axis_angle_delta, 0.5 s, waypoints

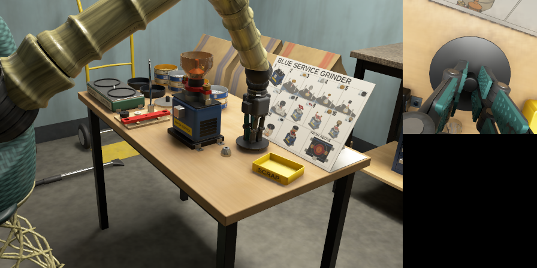R 838 -282 42, -1 0 -100, -15 -99 0, 18. Base. Camera -152 -1059 611, 63 66 -41, 73 -68 2

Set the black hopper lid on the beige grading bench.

position: 0.0 -0.1 -1.1; rotation: 0.03 -1.00 -0.04 0.2; gripper: 1.3
base: 0.0 0.0 0.0
